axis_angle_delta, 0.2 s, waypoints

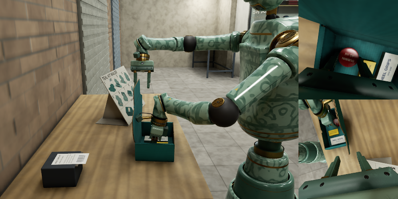R 593 -120 242, 0 36 -93, 100 -1 -1, 51. L 531 125 22, 21 1 -98, 0 -100 -1, 56. Base. Camera 480 1111 525, 6 -96 -27, -100 -6 0

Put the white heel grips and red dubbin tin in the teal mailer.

right position: 0.0 0.0 0.0; rotation: -0.29 -0.90 -0.32 0.6
left position: -0.1 0.0 0.1; rotation: -0.92 0.33 0.19 0.6; gripper: 6.3
base: 0.0 0.0 0.0
